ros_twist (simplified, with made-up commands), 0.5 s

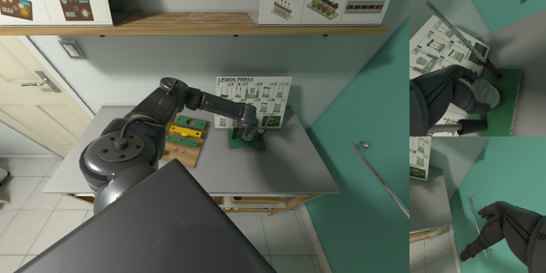R 520 -230 406, 0 0 -100, 100 0 0, 81, tips 13 -10 103, 18 89 104, 3 90 105, -11 90 102, -24 88 86. L 596 243 104, -1 -1 -100, -99 -12 1, 51, tips 13 -9 105, 20 -72 106, 5 -72 105, -8 -36 47, -18 -35 42. Base. Head 48 52. Camera 105 56 660, 41 46 -79, 74 -67 0

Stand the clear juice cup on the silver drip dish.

right_twist: {linear: {x: 0.000, y: 0.000, z: 0.000}, angular: {x: 0.00, y: 0.00, z: 0.00}}
right_gripper: {position: 0.081}
right_thumb: {thumb_x: 0.000, thumb_y: 0.000, thumb_z: 0.000}
right_index: {index_x: 0.000, index_y: 0.000, index_z: 0.000}
right_middle: {middle_x: 0.000, middle_y: 0.000, middle_z: 0.000}
right_ring: {ring_x: 0.000, ring_y: 0.000, ring_z: 0.000}
right_little: {little_x: 0.000, little_y: 0.000, little_z: 0.000}
left_twist: {linear: {x: 0.013, y: 0.007, z: -0.014}, angular: {x: 0.00, y: 0.00, z: 0.02}}
left_gripper: {position: 0.036}
left_thumb: {thumb_x: 0.000, thumb_y: 0.000, thumb_z: 0.000}
left_index: {index_x: 0.000, index_y: 0.000, index_z: 0.000}
left_middle: {middle_x: 0.000, middle_y: 0.000, middle_z: 0.000}
left_ring: {ring_x: 0.000, ring_y: 0.000, ring_z: 0.000}
left_little: {little_x: 0.000, little_y: 0.000, little_z: 0.000}
cmd_vel: {linear: {x: 0.000, y: 0.000}, angular: {z: 0.000}}
head: {pan: 0.00, tilt: 0.00}
